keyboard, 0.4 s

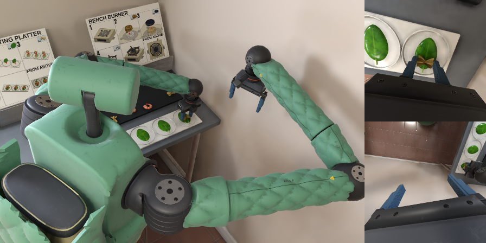R 342 951 1058, 0 100 0, -82 0 58, 110. L 157 1332 1340, -6 99 9, 83 0 55, 41. Base. Camera 1365, 7 71 70, 99 -10 0

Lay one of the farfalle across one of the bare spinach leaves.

L> f1 x5
